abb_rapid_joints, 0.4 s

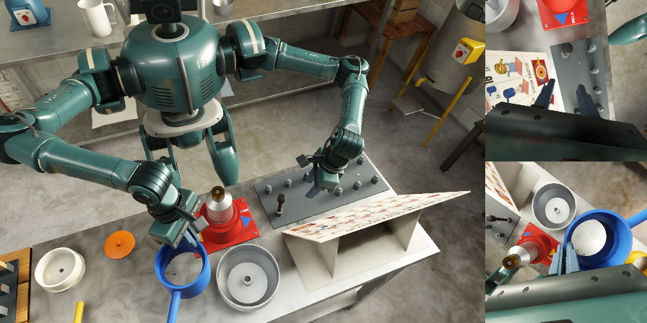R joints 112 29 -104 85 -72 74 6, 542 -96 264, 17 20 -97, 74 -67 -1, 5. L joints 83 58 -81 97 -79 91 -76, 453 264 157, -12 -22 -97, -91 42 1, 42. Torso joints 414. Base. Camera 844 -93 926, -57 21 -80, 35 94 1
T_ROB_R: MoveAbsJ [112.0,29.5,-104.0,85.0,-71.9,74.1,5.5], vmax, fine, tool0;
T_ROB_R: g_MoveTo 4.6;
T_ROB_L: MoveAbsJ [82.6,57.9,-80.8,96.8,-79.3,90.5,-75.6], vmax, fine, tool0;
T_ROB_L: g_MoveTo 42.2;
Set_torso [413.9];
Set_base [0.0,0.0,0.0];

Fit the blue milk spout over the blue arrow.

T_ROB_R: MoveAbsJ [112.5,30.7,-98.6,87.1,-65.5,80.4,-20.8], vmax, fine, tool0;
T_ROB_R: g_MoveTo 0.1;
Set_base [-0.1,0.0,0.0];
